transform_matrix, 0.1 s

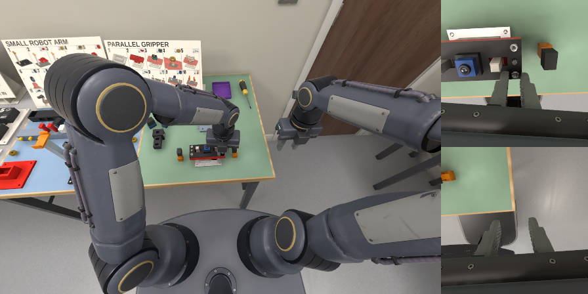R 337 -249 172, 0 0 -100, 0 -100 0, 40. L 382 -38 79, 0 0 -100, -14 -99 0, 16. Base. Head -4 58. Camera 41 -6 671, 53 -4 -85, -7 -100 0
right matrix: 1.000 0.004 0.000 0.337 0.004 -1.000 0.003 -0.249 0.000 -0.003 -1.000 0.172; gripper: 0.040
left matrix: 0.991 -0.135 0.002 0.382 -0.135 -0.991 0.002 -0.038 0.001 -0.003 -1.000 0.079; gripper: 0.016
base: 0.000 0.000 0.000
head: -0.071 1.014

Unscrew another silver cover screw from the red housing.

right matrix: 1.000 0.004 -0.001 0.337 0.004 -1.000 0.002 -0.249 -0.001 -0.002 -1.000 0.172
left matrix: 0.796 -0.606 0.002 0.383 -0.606 -0.796 0.002 -0.036 0.000 -0.003 -1.000 0.079
